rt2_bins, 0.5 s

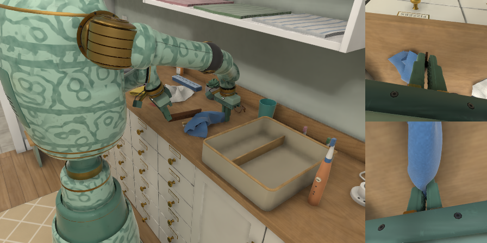R 595 -98 14, 9 0 -100, 0 100 0, 4. L 324 -50 79, 40 -2 -92, 13 99 3, 7. Base. Camera -200 -851 600, 52 70 -49, 81 -58 3

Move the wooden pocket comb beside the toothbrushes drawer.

0 128 128 128 128 128 128 246 131 161 137 127 127 78 244 128 128 128
